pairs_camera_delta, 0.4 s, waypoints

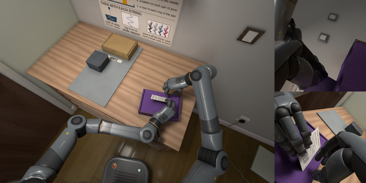R 193 8 731, 1 44 90, -99 -12 7, 19, tips 16 29 123, 25 65 125, 6 65 124, -14 65 121. L 181 69 716, 29 -53 80, -68 47 56, 0, tips 12 -45 121, 23 -42 122, 6 -53 126, -12 -45 120. Base. Camera 1636, -3 -45 -89

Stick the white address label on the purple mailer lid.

R: position x=-55 y=+3 z=+17 rotation rx=-0.1 ry=-1.3 rz=-1.8 grip=+1 thumb thumb_x=+0 thumb_y=+0 thumb_z=+0 index index_x=+0 index_y=+0 index_z=+0 middle middle_x=+0 middle_y=+0 middle_z=-1 ring ring_x=-1 ring_y=+1 ring_z=+0 | L: position x=-1 y=+8 z=+1 rotation rx=-0.2 ry=+0.1 rz=+0.1 thumb thumb_x=+7 thumb_y=-19 thumb_z=-9 index index_x=-1 index_y=+8 index_z=-5 middle middle_x=+0 middle_y=+14 middle_z=-8 ring ring_x=+0 ring_y=+0 ring_z=-1 | base forward=+0 left=+0 turn_left=+0.0
